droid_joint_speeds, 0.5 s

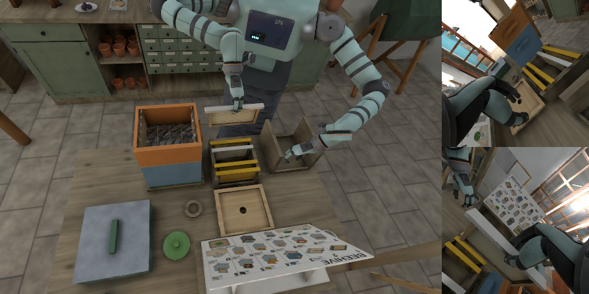R joints 95 47 -77 106 90 -75 79, 487 -9 445, 1 0 -100, 88 48 0, 15, tips 13 26 104, 18 53 105, 3 54 105. L joints 40 62 -42 93 109 -65 -18, 488 261 264, 0 0 -100, -49 87 0, 31, tips 12 -18 104, 18 -61 105, 4 -61 105. Torso joints 341. Base. Camera 1032 82 985, -56 -12 -82, -33 94 8

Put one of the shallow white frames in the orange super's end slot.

[-0.15, 0.25, 0.16, -0.46, 0.32, 0.13, -0.88, 0.99, 0.000, 0.000, 0.000, 0.000, 0.000, 0.000, 0.000, 0.000, 0.000, 0.00, 0.00, 0.00, 0.00, 0.00, 0.00, 0.00, 0.62, 0.000, 0.000, 0.000, 0.000, 0.000, 0.000, 0.000, 0.000, 0.000, 0.000, 0.000, 0.000, 0.000]
